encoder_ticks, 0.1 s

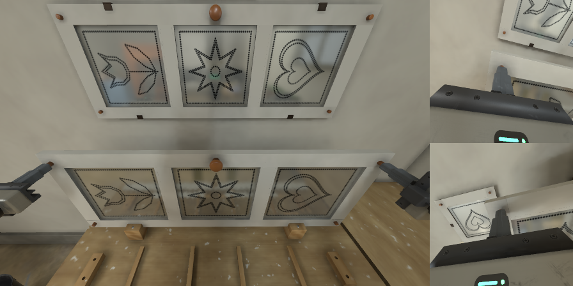R joints -8 21 47 114 76 -46 -131, 440 -493 1104, 100 0 0, 0 0 -100, 0. L joints 59 107 -94 117 -77 -36 -18, 435 484 1104, 100 1 0, 1 -100 0, 0. Torso joints 483. Base. Head 0 32. Camera 130 0 1379, 85 0 -52, 0 -100 0
1961,2291,2584,3348,2907,1526,556,0,2716,3261,976,3375,1174,1633,1849,0,483,0,0,2048,2048,2408

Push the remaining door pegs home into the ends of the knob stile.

1974,2296,2571,3337,2895,1531,561,0,2718,3246,983,3363,1187,1641,1839,0,483,0,0,2048,2048,2408
